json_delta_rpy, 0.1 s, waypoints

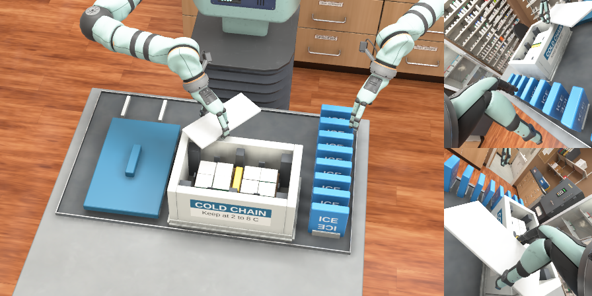R 518 -12 176, -1 0 -100, 63 77 0, 77, tips 12 -7 104, 18 83 106, 4 83 106. L 449 355 201, 0 -1 -100, -91 41 0, 81, tips 13 11 103, 17 -88 105, 3 -89 106. Base. Camera 1768 199 1579, -64 -10 -76, -15 99 0

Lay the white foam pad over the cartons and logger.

{"right": {"position": {"x": 35.4, "y": 14.3, "z": 0.4}, "rotation": {"roll": 0.0, "pitch": -0.3, "yaw": -16.9}, "grip": 0.78, "thumb": {"thumb_x": 0.2, "thumb_y": 5.6, "thumb_z": 1.3}, "index": {"index_x": 0.0, "index_y": -0.1, "index_z": -0.3}, "middle": {"middle_x": 0.0, "middle_y": -0.3, "middle_z": -0.6}}, "left": {"position": {"x": -0.3, "y": 0.9, "z": 0.7}, "grip": 0.99, "thumb": {"thumb_x": 0.0, "thumb_y": 0.3, "thumb_z": 0.7}, "index": {"index_x": 0.0, "index_y": -1.4, "index_z": -0.1}, "middle": {"middle_x": 0.1, "middle_y": -0.2, "middle_z": 0.0}}, "base": {"forward": -0.1, "left": 0.2, "turn_left": 0.0}}
